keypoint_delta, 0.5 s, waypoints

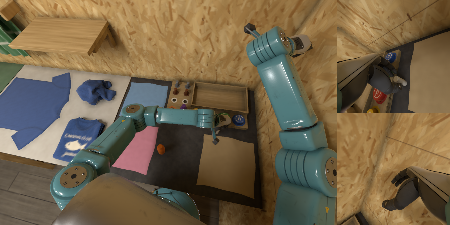R 352 378 404, 26 87 41, 93 -34 15, 58, tips 15 10 124, 21 83 126, 4 83 126. L 208 724 292, 1 100 0, -88 0 -48, 32, tips 15 -23 125, 21 -70 125, 4 -70 125. Base. Camera 781, -5 88 48, 100 6 0

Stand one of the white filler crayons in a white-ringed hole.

R500500500496502499504498501t500500500i500500500m499500500 L500508500504501502496501498t500500500i500500500m500500500 B499500500
